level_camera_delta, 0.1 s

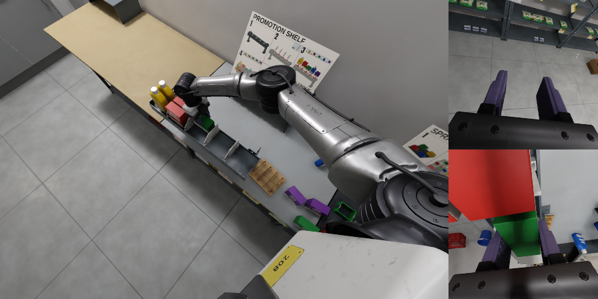R -95 697 417, 23 95 -19, 63 0 77, 40. L -560 516 -568, -71 46 -53, -64 -13 75, 44. Base. Head -40 69. Camera 1798, 0 93 36, 100 0 0

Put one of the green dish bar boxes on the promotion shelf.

R500501500500500500461 L500500500 B500500500 E500500
